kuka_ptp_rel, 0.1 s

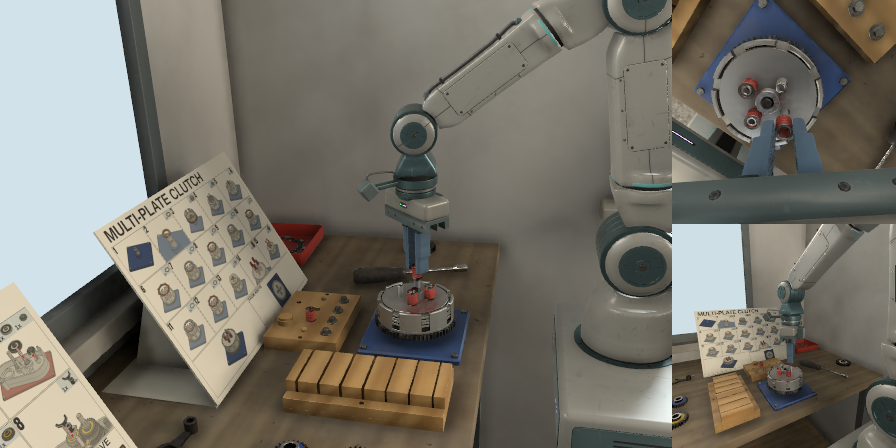R joints 0 0 7 127 0 53 -38, 398 43 940, 0 0 -100, 72 -70 0, 16. Torso joints 413. Base. Camera 230 1056 1402, 27 -90 -35, -96 -26 -6

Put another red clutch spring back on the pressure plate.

PTP_REL {A1 -0.01, A2 0.23, A3 0.00, A4 0.29, A5 -0.04, A6 -0.53, A7 0.03}
GRIP(10.1)
